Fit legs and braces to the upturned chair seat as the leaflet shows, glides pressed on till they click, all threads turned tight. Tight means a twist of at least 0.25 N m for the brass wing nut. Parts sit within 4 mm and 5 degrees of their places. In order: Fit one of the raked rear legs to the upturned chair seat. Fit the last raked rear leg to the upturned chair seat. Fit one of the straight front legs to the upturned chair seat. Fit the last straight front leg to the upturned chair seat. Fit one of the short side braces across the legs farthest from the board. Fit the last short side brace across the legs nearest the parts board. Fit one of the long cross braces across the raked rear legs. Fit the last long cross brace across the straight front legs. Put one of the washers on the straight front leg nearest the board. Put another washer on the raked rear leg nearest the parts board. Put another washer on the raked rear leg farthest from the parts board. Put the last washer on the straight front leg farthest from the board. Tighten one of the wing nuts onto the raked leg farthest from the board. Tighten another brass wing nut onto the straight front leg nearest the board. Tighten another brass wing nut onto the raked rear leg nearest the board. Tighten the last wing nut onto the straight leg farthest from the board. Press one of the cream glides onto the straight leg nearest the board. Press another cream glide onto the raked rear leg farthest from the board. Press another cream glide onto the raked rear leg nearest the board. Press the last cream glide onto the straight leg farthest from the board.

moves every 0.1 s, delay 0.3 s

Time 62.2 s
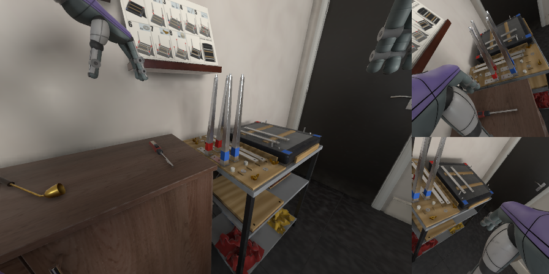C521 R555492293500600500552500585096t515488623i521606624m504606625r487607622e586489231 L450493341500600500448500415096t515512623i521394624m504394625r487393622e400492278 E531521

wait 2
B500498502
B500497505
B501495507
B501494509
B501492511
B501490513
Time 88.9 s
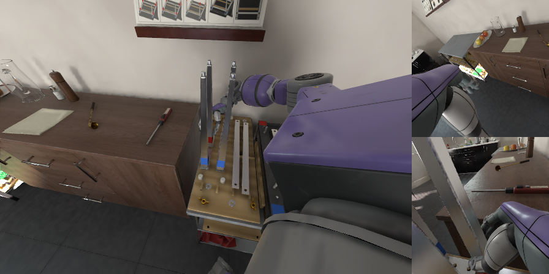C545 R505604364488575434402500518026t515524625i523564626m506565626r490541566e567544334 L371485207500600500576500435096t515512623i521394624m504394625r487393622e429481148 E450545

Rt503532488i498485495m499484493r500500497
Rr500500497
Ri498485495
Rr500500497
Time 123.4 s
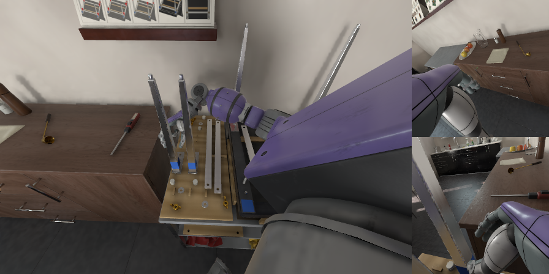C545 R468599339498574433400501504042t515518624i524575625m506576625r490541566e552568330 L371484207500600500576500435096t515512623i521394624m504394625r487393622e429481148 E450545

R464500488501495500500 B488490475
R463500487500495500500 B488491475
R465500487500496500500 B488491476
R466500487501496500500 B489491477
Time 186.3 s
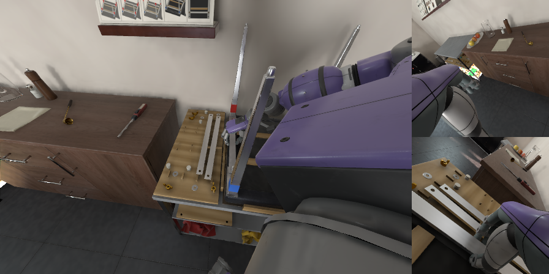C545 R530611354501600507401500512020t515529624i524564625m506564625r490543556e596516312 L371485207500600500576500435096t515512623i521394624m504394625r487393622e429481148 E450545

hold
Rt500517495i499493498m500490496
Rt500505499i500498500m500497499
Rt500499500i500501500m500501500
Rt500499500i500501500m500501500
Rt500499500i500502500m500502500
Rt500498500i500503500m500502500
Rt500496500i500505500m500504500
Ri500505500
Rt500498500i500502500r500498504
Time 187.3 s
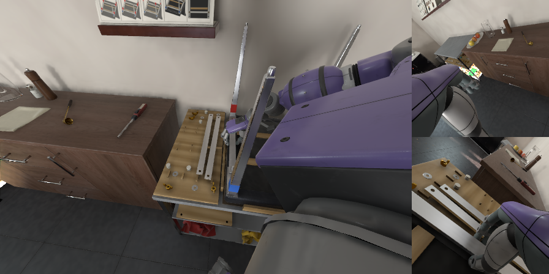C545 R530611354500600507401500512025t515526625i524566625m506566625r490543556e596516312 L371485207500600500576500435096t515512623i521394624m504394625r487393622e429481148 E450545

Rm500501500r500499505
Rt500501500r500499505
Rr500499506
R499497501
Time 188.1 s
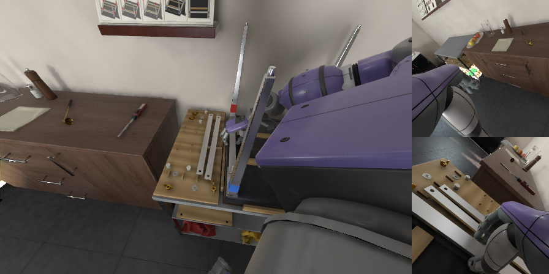C545 R530610354500600506401500512032t515523625i524571625m506570625r490541565e596516312 L371485207500600500576500435096t515512623i521394624m504394625r487393622e429481148 E450545

R459499534506503497500
R462499534507505499500
R469504524506505501500
R479509512503503503500
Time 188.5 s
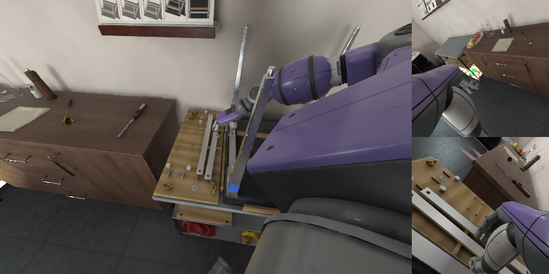C545 R520604362504599511401503512032t515523625i524570625m506570625r490540566e592515317 L371485207500600500576500435096t515512623i521394624m504394625r487393622e429481148 E450545

R489507504
R497502501501501501500
R500500500
hold
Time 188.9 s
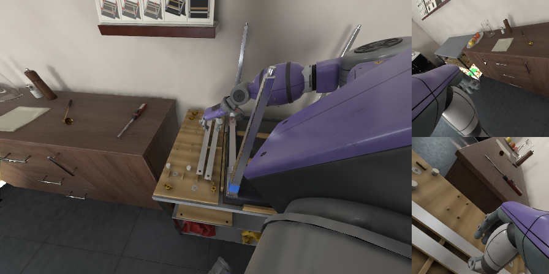C545 R508606371503599516402500518032t515523625i524570625m506570625r490540566e585525324 L371485207500600500576500435096t515512623i521394624m504394625r487393622e429481148 E450545

hold
R499500500 B499499500
R497500500 B498498500
R495500499 B497496500
R493500499 B496494500
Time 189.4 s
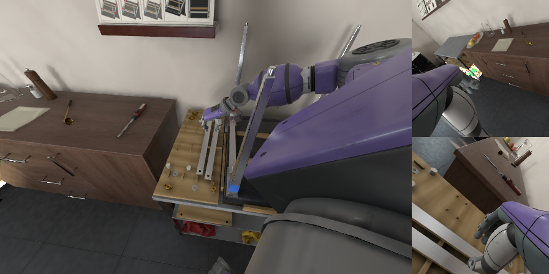C545 R508607372503598517402500519032t515523625i524570625m506570625r490540566e585526324 L371485207500600500576500435096t515512623i521394624m504394625r487393622e429481148 E450545

R491500498 B494493500
R490500498 B493492500
R488500497 B492490500
R487500497 B491489500
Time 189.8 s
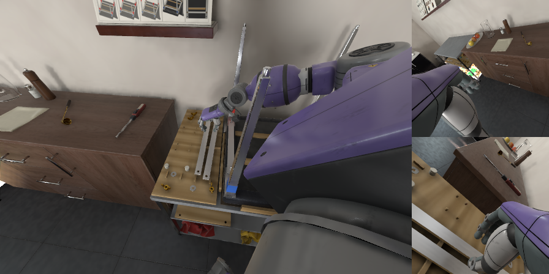C545 R505607371503598517402500519032t515523625i524570625m506570625r490540566e584527325 L371485207500600500576500435096t515512623i521394624m504394625r487393622e428481148 E450545

R486500498 B491489500
R485500498 B490488500
R484500497 B490487500
R484500497 B490487500
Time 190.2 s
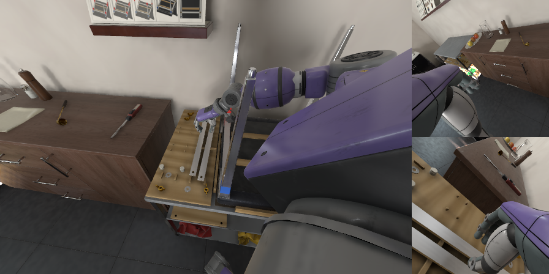C545 R500607370503598517402500519032t515523625i524570625m506570625r490540566e582530326 L371485207500600500576500435096t515512623i521394624m504394625r487393622e428481148 E450545

R484500497 B490487500
R484500497 B490488500
R485500497 B490488500
R485499497 B490488500
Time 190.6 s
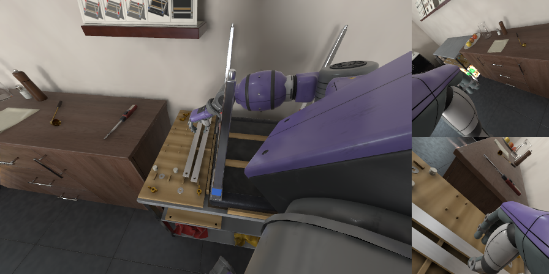C545 R493607369503598517402500519032t515523625i524570625m506570625r490540566e579535328 L371485207500600500576500435096t515512623i521394624m504394625r487393622e428481148 E450545

R486500497 B491489500
R488500498 B492490500
R489500499 B493491500
R490500498 B494493500
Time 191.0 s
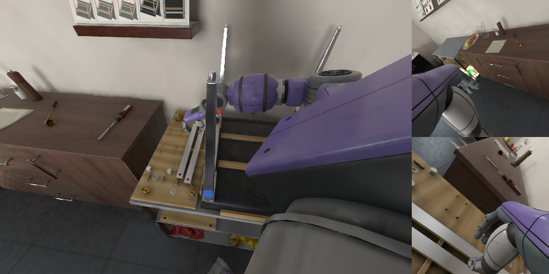C545 R487606368503598517402500519032t515523625i524570625m506570625r490540566e576540330 L371485207500600500576500435096t515512623i521394624m504394625r487393622e428481148 E450545

R493500499 B495494500
R495500499 B497496500
R497500499 B498497500
hold
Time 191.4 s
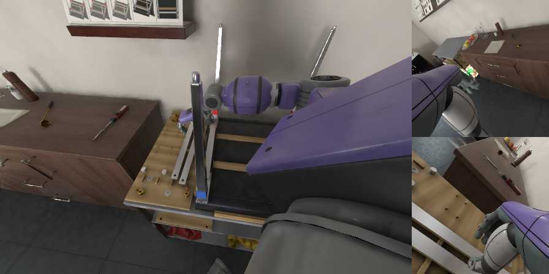C545 R483607367503598517402500519032t515523625i524570625m506570625r490540566e573543331 L371485207500600500576500435096t515512623i521394624m504394625r487393622e428481148 E450545

R499500499
hold
hold
hold
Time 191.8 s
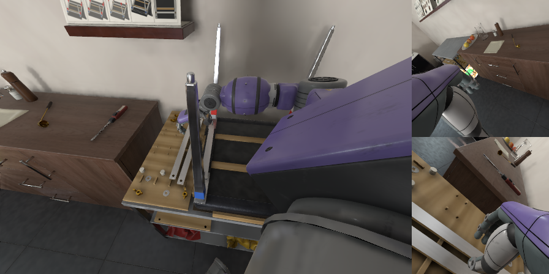C545 R482607367503598517402500519032t515523625i524570625m506570625r490540566e573544331 L371485207500600500576500435096t515512623i521394624m504394625r487393622e429481148 E450545

R493507500500499500500
R485516501500497499500
R483523502500497499500
R487524504500498500500
R493516503
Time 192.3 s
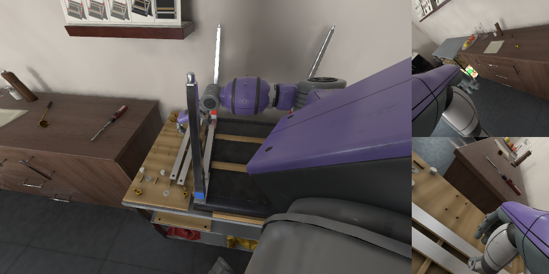C545 R481607367503598517402500518032t515523625i524570625m506570625r490540566e572545331 L371485207500600500576500435096t515512623i521394624m504394625r487393622e429481148 E450545

R498506502
hold
R500500500
hold
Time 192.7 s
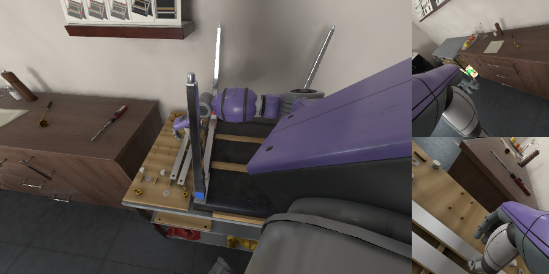C545 R475616368503599517401501515032t515523625i524570625m506570625r490540566e565553332 L371485207500600500576500435096t515512623i521394624m504394625r487393622e429481148 E450545

R500502500
R499504500
R499506500
R499506500
R500506500501500499500
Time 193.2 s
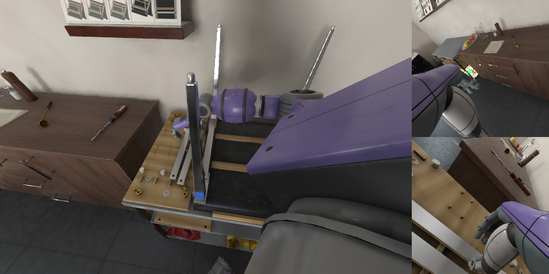C545 R475617368503598517401500515032t515523625i524570625m506570625r490540566e565553332 L371485207500600500576500435096t515512623i521394624m504394625r487393622e429481148 E450545

R500506500
R499506499
R499506500
R500506500
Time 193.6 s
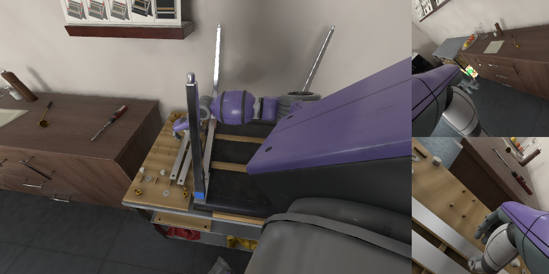C545 R475619368504598518401501515032t515523625i524570625m506570625r490540566e564554332 L371485207500600500576500435096t515512623i521394624m504394625r487393622e429481148 E450545

R500506500
R500506500
R500505500
R500503500
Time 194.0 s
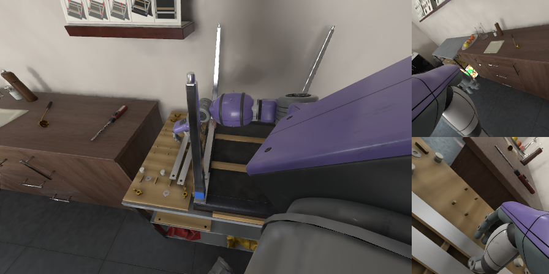C545 R475622368504598518401501515032t515523625i524570625m506570625r490540566e564556332 L371485207500600500576500435096t515512623i521394624m504394625r487393622e429481148 E450545

hold
Rt500499500
hold
Rt500500499i500499500m500499500
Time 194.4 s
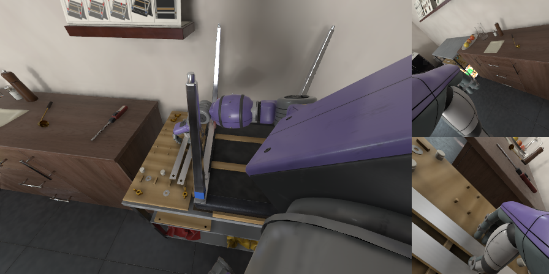C545 R475623368504598518401501515031t515524625i524570625m506570625r490540566e563557332 L371485207500600500576500435096t515512623i521394624m504394625r487393622e429481148 E450545

Rt500501500i500495500m500495500
Rt500499500
Ri500495500m500495500
Ri500495500m500495500
Ri500495500m500495500
Ri500495500m500499499
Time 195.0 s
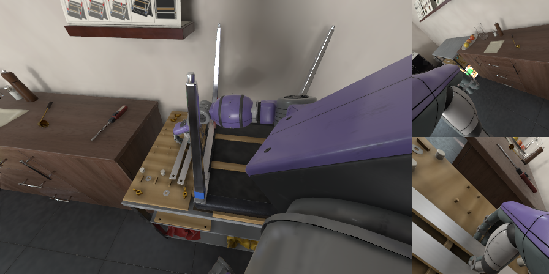C545 R475624368504598518401501515026t515524624i524566625m506565625r490540566e563557332 L371485207500600500576500435096t515512623i521394624m504394625r487393622e429481148 E450545

Rt501507499i499498499m500497498
R501501500t501517496i499495498m500493497r500500497
Rt502525492i498491496m500489495
Ri498490496r500500497
Rt502524493i498488496m499488495r500500497
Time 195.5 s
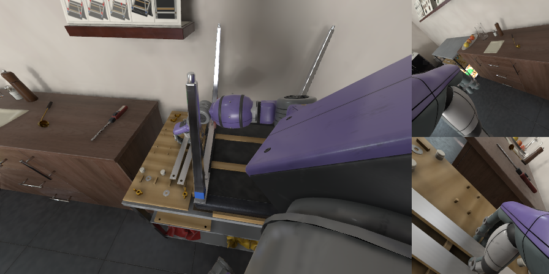C545 R475624368504598518401501515023t515524624i524562626m506562625r490540566e563557332 L371485207500600500576500435096t515512623i521394624m504394625r487393622e429481148 E450545

Rt502523493
Rr500500497
hold
Rr500501497
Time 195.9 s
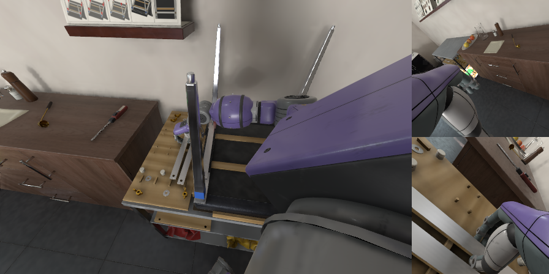C545 R475624368504598518401501515020t515526624i523562625m507562625r490540562e563557332 L371485207500600500576500435096t515512623i521394624m504394625r487393622e429481148 E450545

R500495500
R499489499
R497483494500502500500i499489496r500501498
R495481486500504500500
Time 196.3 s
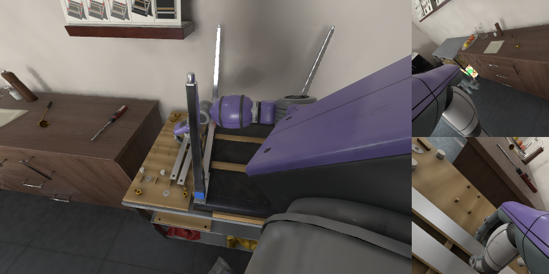C545 R475624368504598518401501515020t515526624i523562625m506562625r490541558e563557332 L371485207500600500576500435096t515512623i521394624m504394625r487393622e429481148 E450545

R495476478501508500500
R496471470501511500500
R502469470501515500500
R510470474501517500500
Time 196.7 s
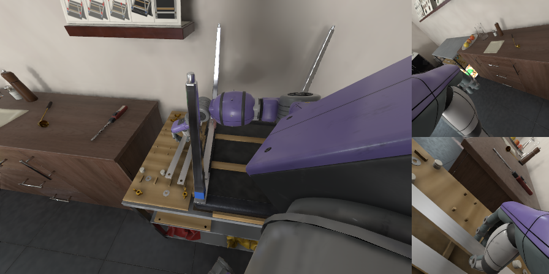C545 R473617364505598518402501519020t515526624i524562625m506562625r490542556e565555332 L371485207500600500576500435096t515512623i521394624m504394625r487393622e429481148 E450545

R520473480501519499500
R529476487500521499500
R540478496500524499500
R550481504500525499500
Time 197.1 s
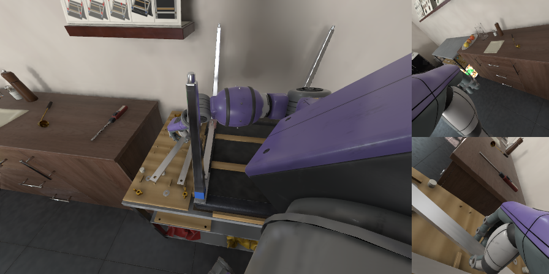C545 R476605353509598518408501540020t515526624i524562625m506562625r490542556e568551331 L371485207500600500576500435096t515512623i521394624m504394625r487393622e429481148 E450545

R558485512500526499500
R563489518500528499500
R564493522500528500500e522445479
R563496525500527500500e518454478
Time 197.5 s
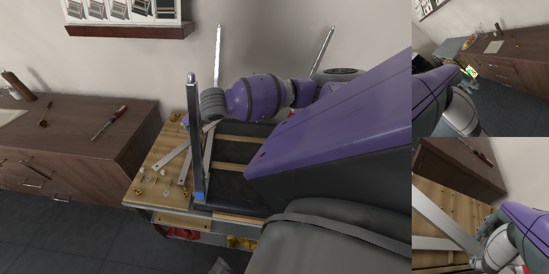C545 R494596352515598515427501569020t515526624i524562625m506562625r490542556e578539329 L371485207500600500576500435096t515512623i521394624m504394625r487393622e429481148 E450545

R563498527500527501500e514463478
R563501529500527501500
R560503529500526501500
R557505528500526501500
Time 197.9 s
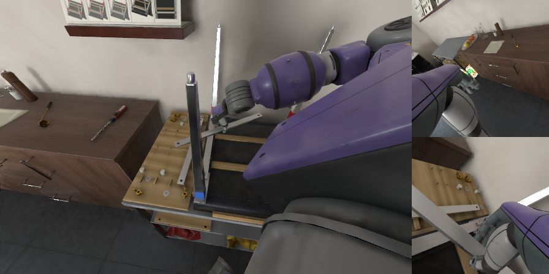C545 R521594361519598508460500592020t515526624i524562625m506562625r490542556e588516321 L371485207500600500576500435096t515512623i521394624m504394625r487393622e429481148 E450545

R550507525500524501500
R540508519500520501500
R528509513500514500500
R518510507501507500500
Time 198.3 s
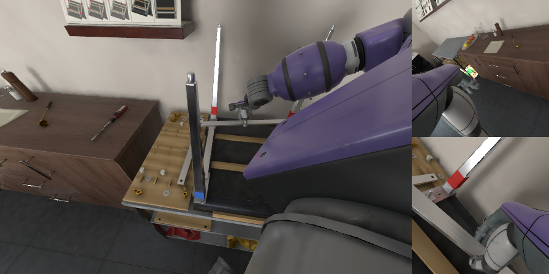C545 R546595372518598500497500600020t515526624i524562625m506562625r490542556e591506314 L371485207500600500576500435096t515512623i521394624m504394625r487393622e429481148 E450545

R508508502501503500500
hold
R500500500500500499500m500489496r500501500
hold
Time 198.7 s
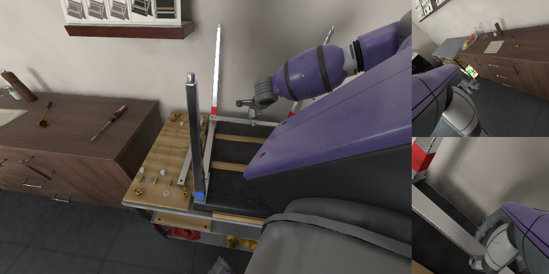C545 R556600377517598498514500599020t515526624i524562625m506562625r490542556e591507314 L371485207500600500576500435096t515512623i521394624m504394625r487393622e429481148 E450545

hold
R500499501
R500499503499499498500
R501499503
hold
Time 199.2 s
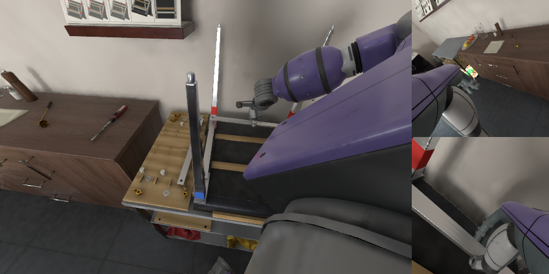C545 R557600377518598498515500599020t515526624i524562625m507562626r490543556e591507314 L371485207500600500576500435096t515512623i521394624m504394625r487393622e429481148 E450545

hold
hold
R500498500
R499497500
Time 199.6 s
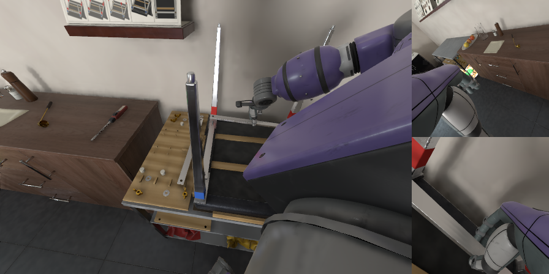C545 R557600378519598497514500599020t515526624i524562625m507562626r490543556e591508315 L371485207500600500576500435096t515512623i521394624m504394625r487393622e429481148 E450545

R499496500
R500496500
R500496500
R500496500
hold
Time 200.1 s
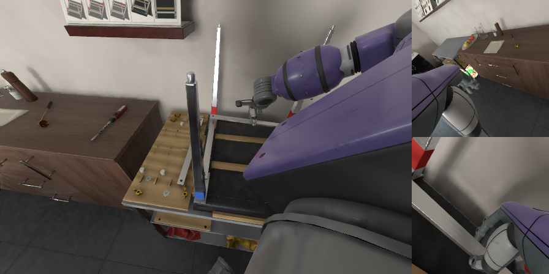C545 R557599378519598497514500599020t515526624i524562625m507562626r490543556e591507315 L371485207500600500576500435096t515512623i521394624m504394625r487393622e429481148 E450545

hold
hold
hold
R499502499499500499500
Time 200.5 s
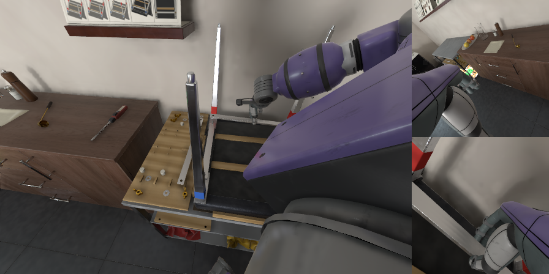C545 R557598378520598497514500599020t515526624i524562625m507562626r490543556e591506314 L371485207500600500576500435096t515512623i521394624m504394625r487393622e429481148 E450545

R499503499499500498500
R499504500
R499504500500501499500
R499504499499501498500
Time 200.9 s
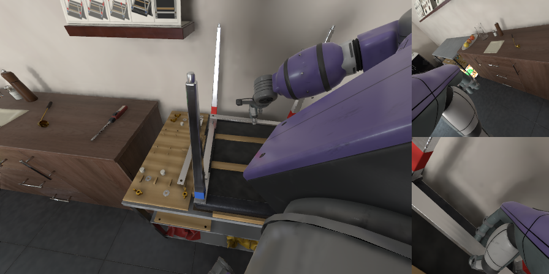C545 R557598378520598496514501599020t515526624i524562625m507562626r490543556e591507315 L371485207500600500576500435096t515512623i521394624m504394625r487393622e429481148 E450545

R499503500
R500503500
R501502500
R501501500
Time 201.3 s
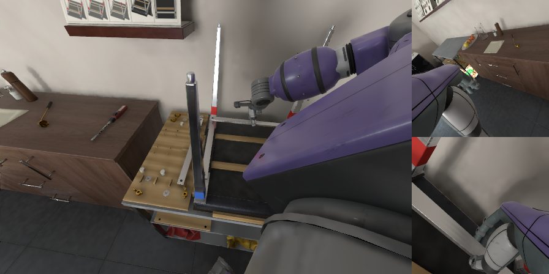C545 R557600377522597495515501599020t515526624i524562625m507562626r490543556e590509316 L371485207500600500576500435096t515512623i521394624m504394625r487393622e429481148 E450545

R501500500
R500500499
R498500499
R497500500
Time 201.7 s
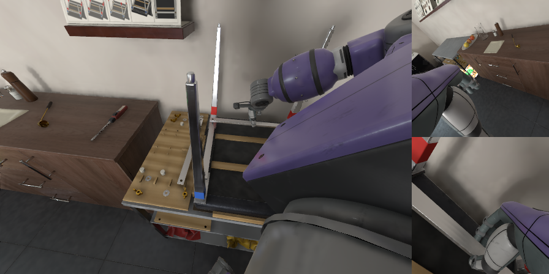C545 R557601377523597495515502599020t515526624i524562625m507562626r490543556e590510317 L371485207500600500576500435096t515512623i521394624m504394625r487393622e429481148 E450545

hold
R500500501
R501501501
R501502500
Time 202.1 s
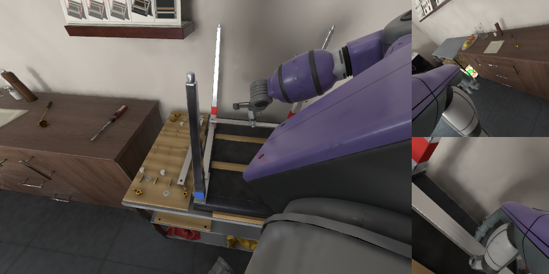C545 R556602377523597495515502599020t515526624i524562625m507562626r490543556e590510317 L371485207500600500576500435096t515512623i521394624m504394625r487393622e429481148 E450545

R501502500
R501502500500501500500t503524492i499490497m499488494
R500502500
R500501500500500500500
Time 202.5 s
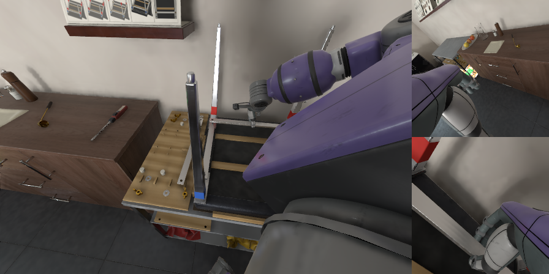C545 R556602378523597495515502599020t515526624i524562625m507562626r490543556e590510317 L371485207500600500576500435096t515512623i521394624m504394625r487393622e429481148 E450545

R500500499500499500500
hold
R499500498500499500500
R499500498
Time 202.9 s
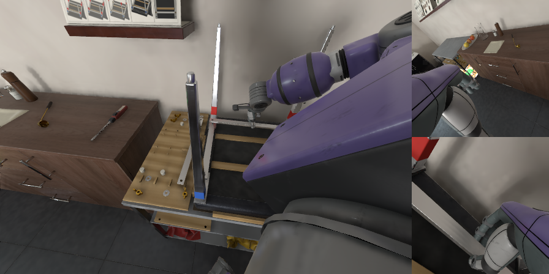C545 R557604378523597495516502599020t516526624i525562625m507562626r490543556e590511317 L371485207500600500576500435096t515512623i521394624m504394625r487393622e429481148 E450545

hold
R500500500
R500501501500501500500
R500501502
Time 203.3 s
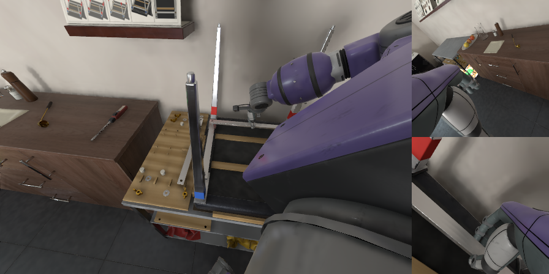C545 R556604377523597495514501599020t516527624i525562625m507562626r490543556e590511317 L371485207500600500576500435096t515512623i521394624m504394625r487393622e429481148 E450545

R500501501
R500503500500500499500
R500505499
R499505500
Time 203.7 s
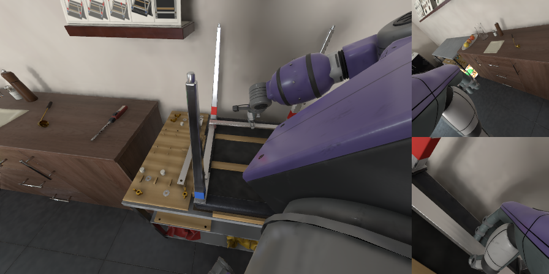C545 R557604378523597495515502599020t516527624i525562625m507562625r490543556e590511318 L371485207500600500576500435096t515512623i521394624m504394625r487393622e429481148 E450545

R500505500500500499500
R500505500
R500505500
R500504500
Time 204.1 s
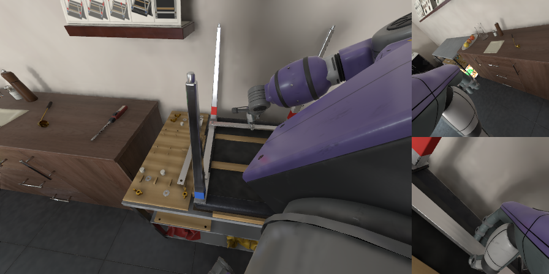C545 R556606377524597495515501599020t516527624i525562625m507562625r490543556e589513318 L371485207500600500576500435096t515512623i521394624m504394625r487393622e429481148 E450545

R500503500
R500502500
hold
hold
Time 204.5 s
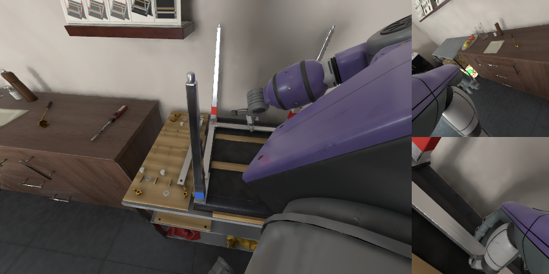C545 R557608377524597495515501599020t516527624i525562625m507562625r490543556e589514319 L371485207500600500576500435096t515512623i521394624m504394625r487393622e429481148 E450545

R500500500
hold
hold
hold
R500499500
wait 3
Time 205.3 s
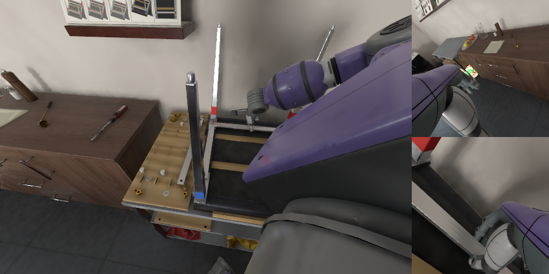C545 R557609378524597495515501599020t516527624i525562625m507562625r490543556e589514319 L371485207500600500576500435096t515512623i521394624m504394625r487393622e429481148 E450545

R500500500t501519494i498491497m499490496
Rt500507499i499497499m499496499
Rt500499500i500501500m500501500
Rt500499500
Rt500499500i500502500m500502500
Rt500499500i500502500m500502500
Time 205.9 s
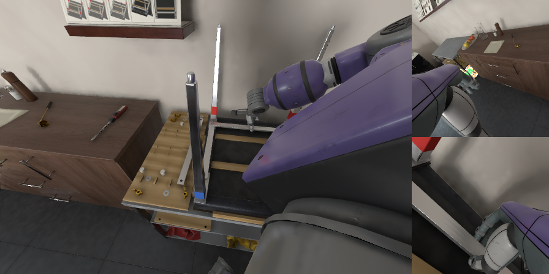C545 R557608378524597495515501599022t516525624i524562625m506562626r490543556e589514319 L371485207500600500576500435096t515512623i521394624m504394625r487393622e429481148 E450545

Rt500496500i500506500m500506500r500500501
Rt500497500i500506500m500506500r500498505
Rt500499500r500497506
Rt500502500i499501500r500498507
Ri499500500r500499505
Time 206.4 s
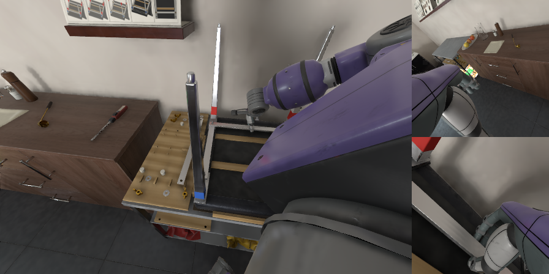C545 R557608378524597495515501599028t516523624i525566625m507566626r490543556e589514319 L371485207500600500576500435096t515512623i521394624m504394625r487393622e429481148 E450545

hold
R500499500r500500502
R497489502500497500500t499500500
R491479503500494500500
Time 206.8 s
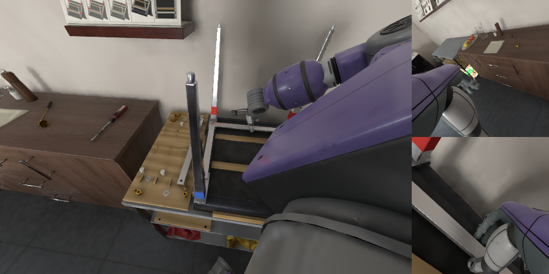C545 R557608378524597495515501599033t516523624i524570625m507570626r490540564e589514319 L371485207500600500576500435096t515512623i521394624m504394625r487393622e429481148 E450545

R477479503500486500500
R463488502500478500500
R453495499500474501500
R449498495500473501500
